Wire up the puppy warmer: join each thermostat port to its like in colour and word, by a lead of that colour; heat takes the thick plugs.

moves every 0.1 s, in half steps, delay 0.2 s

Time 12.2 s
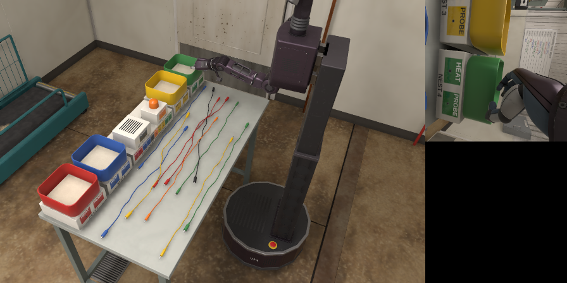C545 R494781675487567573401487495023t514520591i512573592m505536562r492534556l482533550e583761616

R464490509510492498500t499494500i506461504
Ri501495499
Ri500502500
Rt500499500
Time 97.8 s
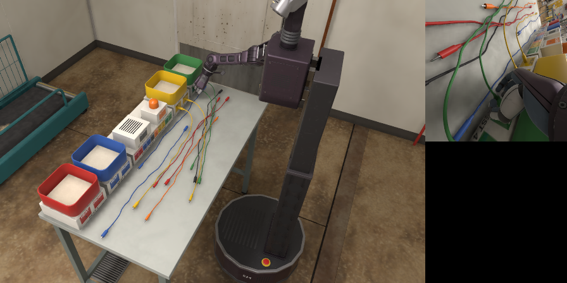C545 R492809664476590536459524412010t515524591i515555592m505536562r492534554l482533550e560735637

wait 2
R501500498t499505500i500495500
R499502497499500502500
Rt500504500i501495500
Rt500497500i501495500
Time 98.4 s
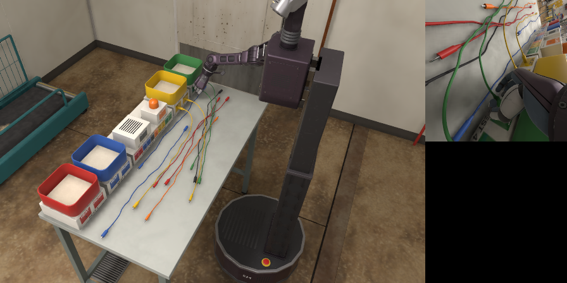C545 R492809663476590536459524412007t514526591i515553592m505536562r492534555l482533550e560736636

Ri501495500
Ri500495500
R500498500i500495500
R496496505t500502499i500498499
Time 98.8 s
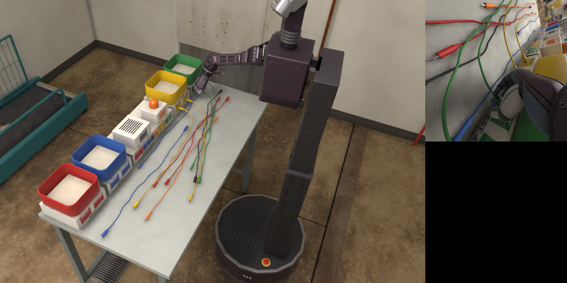C545 R491809663475590536459524412005t514525591i516547592m505536562r492534555l482533550e559736636

R490496509t501507497i501495496m500500499r500500499l500500499
R484498508t501511495i502492493m500500497r500500497l500500498
R478498511500500500500t501513494i503488492
R474496511m500500497r500500498l500500498
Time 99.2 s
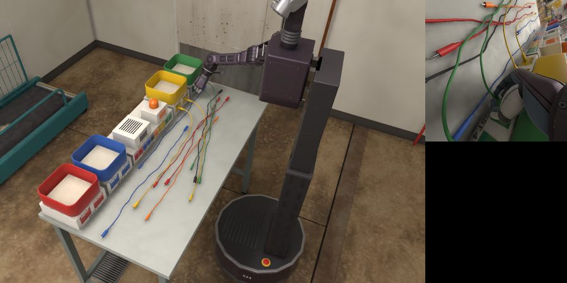C545 R491809664475590536459524412003t516526590i516546591m505536561r492534555l482533549e556735636

R474496511m500500497r500500498l500500498
R479496509r500500498l500500498
R490496504m500500497r500500498l500500498
R499496497
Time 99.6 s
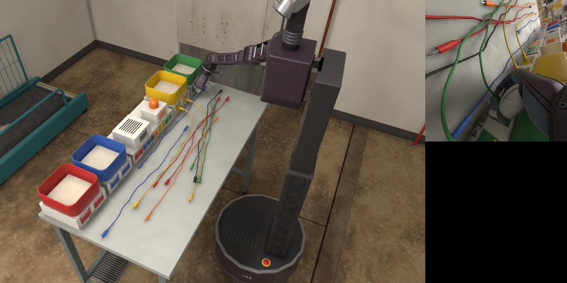C545 R490810665475590536460524412002t518527589i516545591m505537557r492533552l483533546e552734635

R500496496m500500498r500500498l500500498
hold
Rt499512495m500501498r500501498l500501499
R496496498
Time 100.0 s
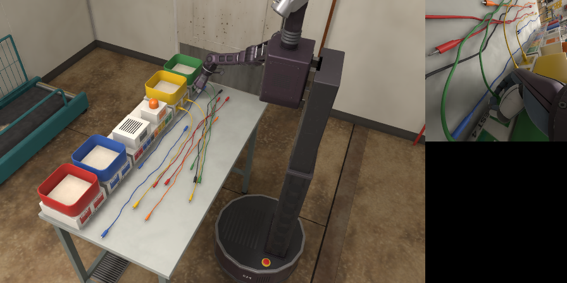C545 R490809665475590536459524412002t518527589i516545591m505537555r492533549l483533544e557735636

hold
Rt499506498i501494497
R496498498t500499500i500499500m500499501r500499500l500499500
Rt500498500i500502500
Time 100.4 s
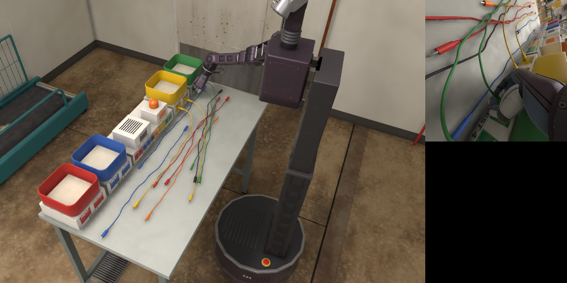C545 R491809664475590536459524412002t518527589i516545591m505538553r492534548l483534543e557735636

Rt500496500i500504499
Rt498494500i499509499m500500502r500500501l500500501
Rt497495501i499509500m500500505r500500503l500500504
Rt497499501i499505501m500500505r499501505l499500505
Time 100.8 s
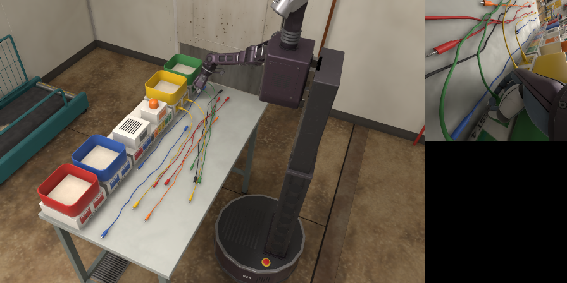C545 R490809665475590536459524412009t518522590i515550591m505537554r492533548l483533543e556735636

Rt498503501m500500505l499499505
Rm500500504r500500503l499500504
Rr500500502l500500504
Rr500500502l500501504
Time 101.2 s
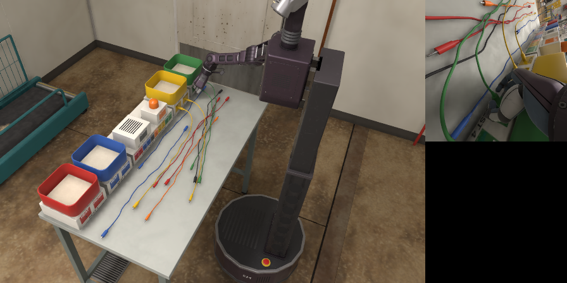C545 R490809665475590536459523412011t515522591i514556592m505536561r492534553l482532548e557735636

R502500496l500501504
R504500495
R507500494
hold
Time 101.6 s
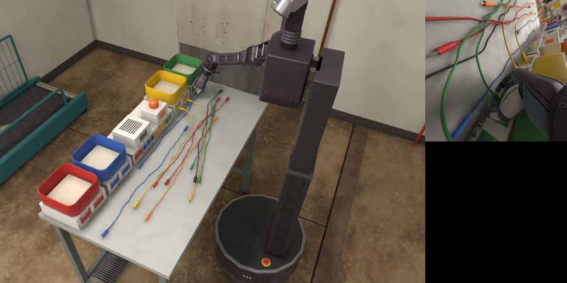C545 R491809664475590536459523412010t515523591i514556592m505536562r492534556l482533552e558735636

Rl500500499
Rl500499498
hold
Rl500500498
Rt500505500i501495500
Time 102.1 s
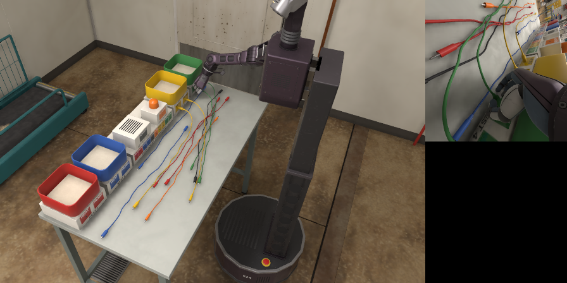C545 R491809664475590536459524412010t515523591i514556592m505536562r492534555l482532551e559735636

R504500495
R505500493i501494500
R504500495501500498500i500494500
Ri500495500
R501498498t500501500i501494500
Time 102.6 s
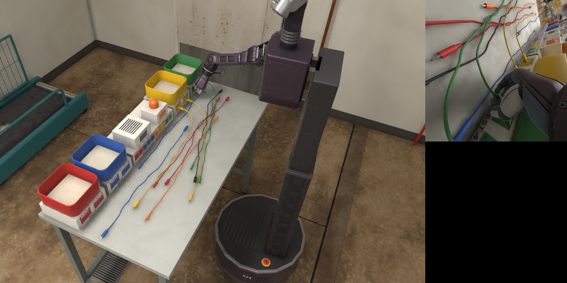C545 R492809663475590536459524412003t515528591i515550592m505536562r492534555l482533550e560736636

Rt500503500i501495499
R498498499t500502499i500499499
R495496502t501505497i501495497r500500499
R486496507t501511494i502489493m500500498r500500498l501500498
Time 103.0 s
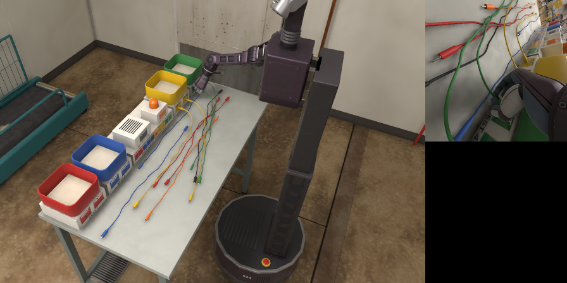C545 R492809664476590536459524412000t515529591i516545593m505536562r492534555l482533550e559736636

R479498509t501514492i503486490m500500497r500500497
R471496512l501500498
R466494514m500500497r500500498l500500498
R471494514i503487491r500500498l500500498
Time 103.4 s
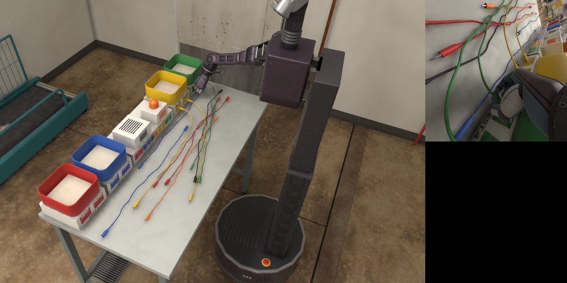C545 R491810665476590536459524412000t515530590i516544592m505536560r492534553l483533548e554734635

R475494513i503487492m500500497r500500498l500500498
R486496507
R498496499m500500497r500500498l500500498
R501496498
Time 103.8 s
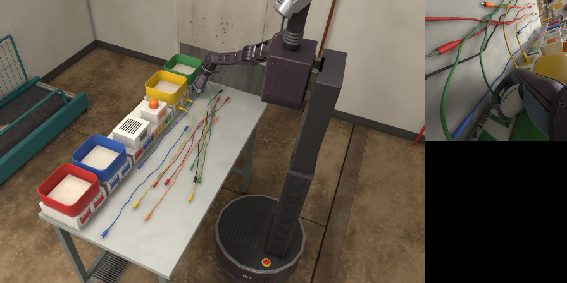C545 R491810665476590535460524412000t516531589i516544591m505537556r492533551l483533546e552734635

hold
Ri503487492m500501498r499501499l500501499
hold
hold
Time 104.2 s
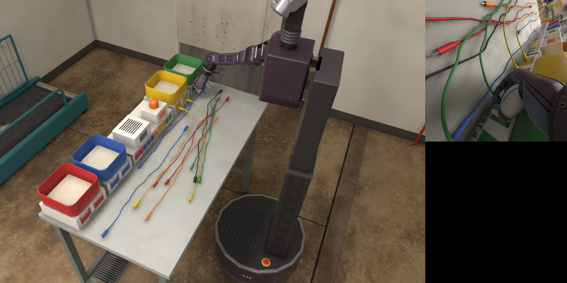C545 R491809664476590536459524412000t515531590i516544591m505537554r492533549l483533544e557735636

Rt501511494i503489492m500500501
Rt500504498i501497497m500499504r500500503l500500501
Rt499496500i499507499m500499508l500499505
Rt499493501i499511500m500500505r500500506l500499504
R499498497t499492502i498511501m500500503l500499503
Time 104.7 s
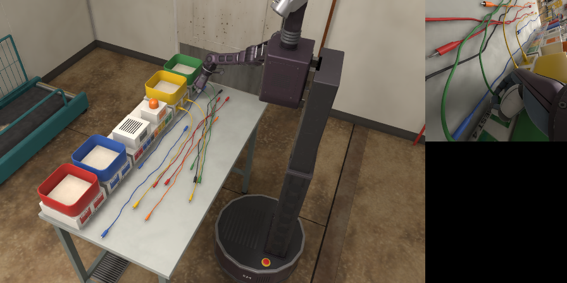C545 R491809664476590536459524412000t515530590i516545591m505537555r491534550l482534544e557735636

Rt499495501i499506501m500500502r500500503l500500503
Rt500499500i500501500m500500503l500500503
Rr500500501l500500504
hold
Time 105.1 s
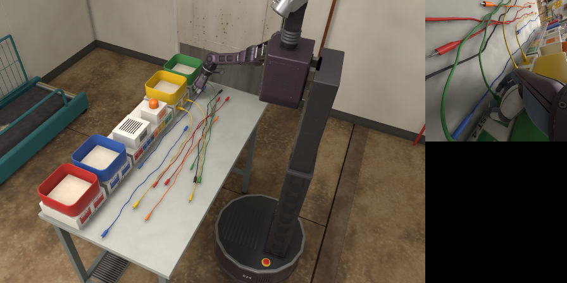C545 R491809664476590536459524412011t514523591i514556592m505536562r492534555l482532549e557735636

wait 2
R500500496
R502498496
R502498496l500501501
R503498497l500501500
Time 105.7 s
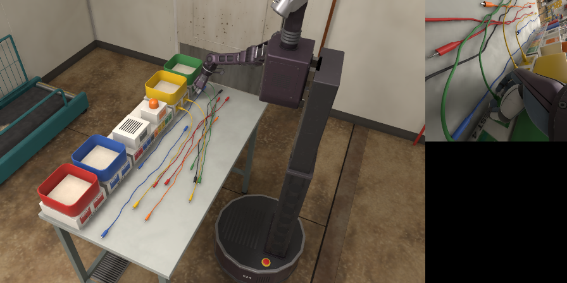C545 R491809664476590536459524412010t514524590i515555592m505537562r492534556l482532552e558735636

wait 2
Rl500500499
hold
Rt499496500i499504500
R503492497
R507484494t500497500
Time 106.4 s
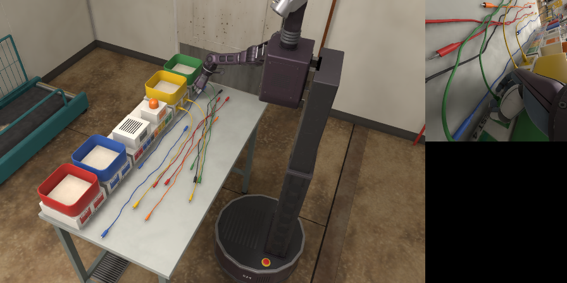C545 R491809664476590536459524412010t514524590i515556592m505537562r492534556l482533551e558735636

R518474488
R531464478e569490526
R550458462
R564456449
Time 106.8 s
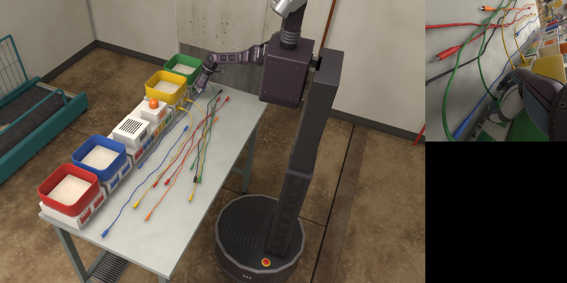C545 R493806663476590536459524412016t514520590i514559592m505537562r492534556l482533551e566735639

R579460435
R585468429
R584476429
R572482437
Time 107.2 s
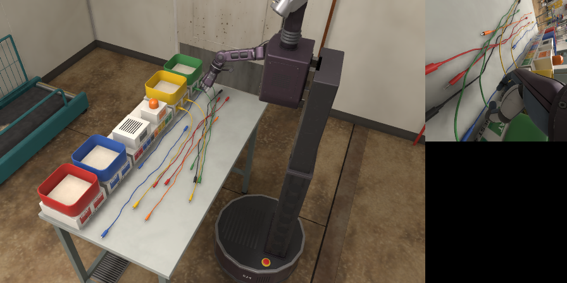C545 R506798653476590536459525412016t514520590i514559592m505537562r492534556l482533551e587729645

R552490452
R535494469
R515498485
hold
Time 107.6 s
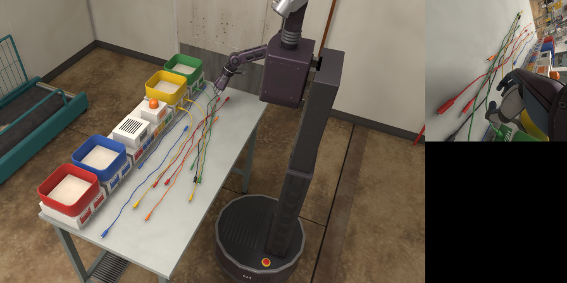C545 R520795642476590536459524412016t514520590i514559592m505537562r492534556l482533551e598722647

R499500497
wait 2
B500501502
B499505510
B499509521
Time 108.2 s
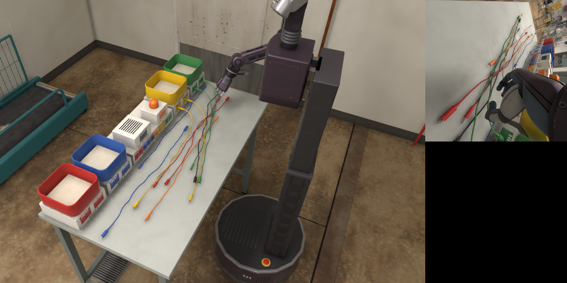C545 R521795641476590536459524412016t514520590i514559592m505537562r492534556l482533551e598722647

B498514533
B497519543
B496524553
B496526561
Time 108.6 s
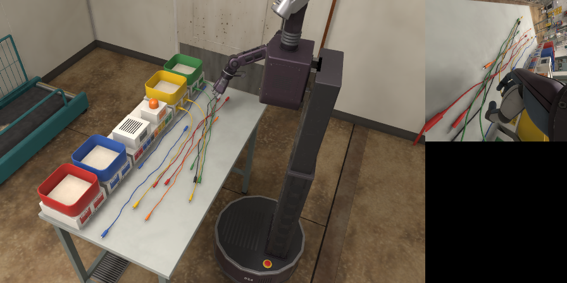C545 R513795632474590534465524409016t514520590i514559592m505537562r492534556l482533551e588722642

B495529568
B494532573
B493534578
B493534581
